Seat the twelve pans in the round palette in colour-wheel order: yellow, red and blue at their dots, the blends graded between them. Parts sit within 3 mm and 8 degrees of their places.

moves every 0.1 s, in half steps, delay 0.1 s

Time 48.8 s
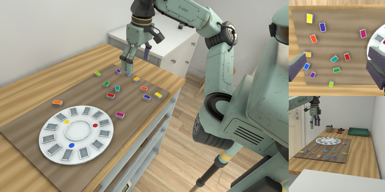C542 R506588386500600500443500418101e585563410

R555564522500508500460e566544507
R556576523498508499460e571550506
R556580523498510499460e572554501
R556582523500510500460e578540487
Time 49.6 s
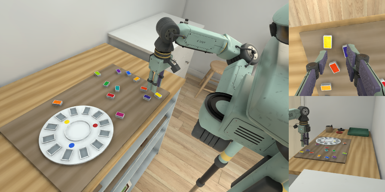C542 R528619395500600500433499426029e616580406

R526528511501502498500e535490472
R513512506501502498500e519484481
hold
hold
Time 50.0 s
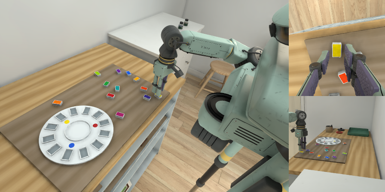C542 R532623397500600500432500427029e620579403

hold
R499514497
R501528498
R500530500
R500522500
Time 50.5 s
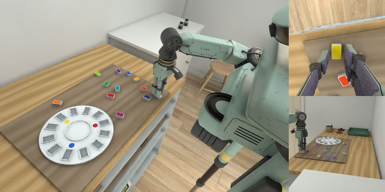C542 R532627397500600500432500427029e621581403

R500512500
hold
R500500500
hold
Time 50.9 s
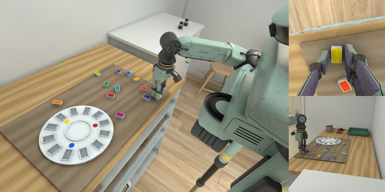C542 R532629397500600500432500427029e621582403

R500500500500500500485
hold
hold
hold
hold
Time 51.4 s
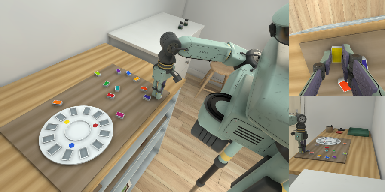C542 R532629397500600500432500427020e621582403

hold
R500496500500500500493
R498470499
R495442497e490468494
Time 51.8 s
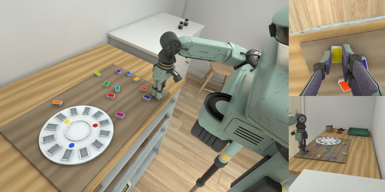C542 R532628397500600500432500427020e621582403

R475436487e470456503
R449446476500498500500e444452515
R417466464500496500504e408462536
R395482453500494500500e378480550
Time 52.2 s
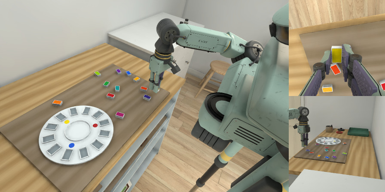C542 R525616393500600500432500426020e615574404

R383494446500494500500
R383498446499494502500e362488535
R383500446499494502500e360500527
R382502445499494502500e360504515
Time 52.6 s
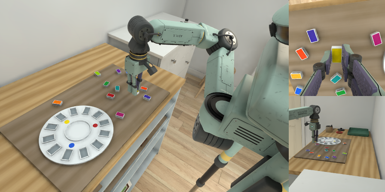C542 R498614381501600500436501423020e580569414

R380502444501494503500e353516507
R383500446501494503500e363512494
R383502446501494503500
R381504446501494503500
